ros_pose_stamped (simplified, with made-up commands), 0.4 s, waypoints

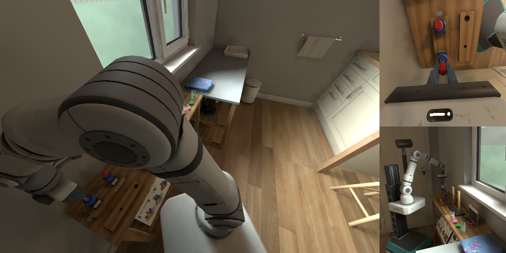R 232 465 156, 0 0 -100, -62 -79 0, 18. Base. Camera 0 128 643, 65 -20 -73, -29 -96 0
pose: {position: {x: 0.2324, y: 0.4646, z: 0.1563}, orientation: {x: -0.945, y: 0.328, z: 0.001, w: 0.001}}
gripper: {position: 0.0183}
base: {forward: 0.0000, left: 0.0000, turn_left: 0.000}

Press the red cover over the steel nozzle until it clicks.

pose: {position: {x: 0.2326, y: 0.4648, z: 0.1501}, orientation: {x: -0.945, y: 0.328, z: 0.000, w: 0.002}}
gripper: {position: 0.0000}
